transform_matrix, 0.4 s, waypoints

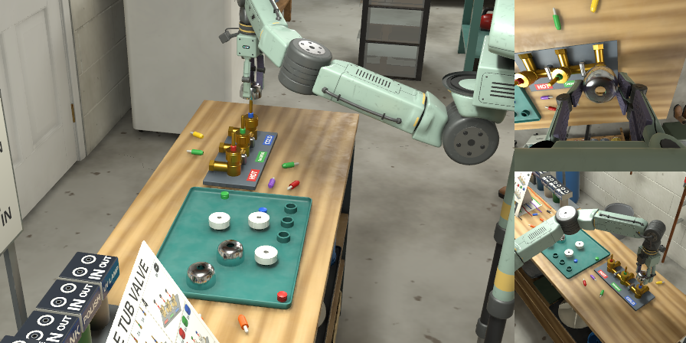R 787 -254 164, 0 0 -100, 1 -100 0, 56. Camera 205 1430 869, 28 -84 -47, -95 -32 1
matrix: 1.000 0.011 -0.001 0.787 0.011 -1.000 0.003 -0.254 -0.001 -0.003 -1.000 0.164; gripper: 0.056

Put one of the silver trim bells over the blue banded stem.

matrix: 1.000 0.011 0.000 0.785 0.011 -1.000 0.001 -0.254 0.000 -0.001 -1.000 0.136; gripper: 0.048
